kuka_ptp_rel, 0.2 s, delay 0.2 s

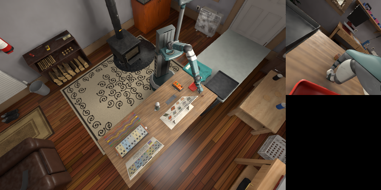R joints -5 51 86 6 0, 727 69 18, 0 0 -100, 100 8 0, 6, tips 15 32 125, 15 62 126, 6 43 74. Torso joints 640. Base. Camera 1134 -807 1551, -41 12 -90, 42 90 -7

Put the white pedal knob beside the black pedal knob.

PTP_REL {A1 -0.01, A2 -0.16, A3 0.04, A4 0.12, A5 0.01}
GRIP(0.0)
SET_thumb({thumb_x 1.0, thumb_y 5.7, thumb_z -2.5})
SET_index({index_x 1.0, index_y -4.3, index_z -0.7})
SET_middle({middle_x 0.4, middle_y -0.1, middle_z -2.7})
